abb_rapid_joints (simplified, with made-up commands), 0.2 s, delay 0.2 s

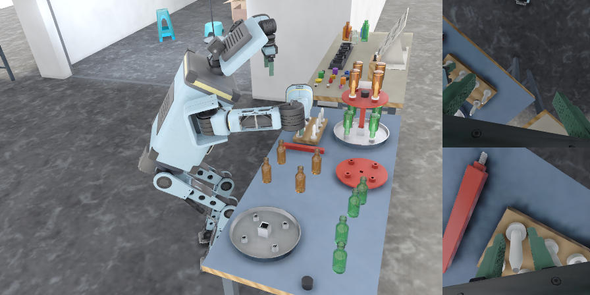R joints 131 26 -100 102 95 -82 64, 500 -86 49, 1 0 -100, -19 98 0, 32. L joints 156 37 -86 109 -57 102 -103, 408 142 292, 0 0 -100, 0 100 0, 110. Torso joints 308. Base. Camera 69 -1599 995, 3 84 -54, 99 -10 -11
T_ROB_R: MoveAbsJ [131.0,26.1,-100.1,102.1,94.6,-82.0,64.1], v10, fine, tool0;
T_ROB_R: g_MoveTo 32.3;
T_ROB_L: MoveAbsJ [156.5,36.5,-86.3,109.2,-56.6,102.3,-102.7], v10, fine, tool0;
T_ROB_L: g_MoveTo 110.0;
Set_torso [307.7];
Set_base [0.0,0.0,0.0];

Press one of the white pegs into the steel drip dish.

T_ROB_R: MoveAbsJ [131.0,26.0,-100.0,101.8,94.7,-82.1,63.9], v10, fine, tool0;
T_ROB_R: g_MoveTo 0.3;
T_ROB_L: MoveAbsJ [156.5,36.5,-86.3,109.1,-56.6,102.3,-102.7], v10, fine, tool0;
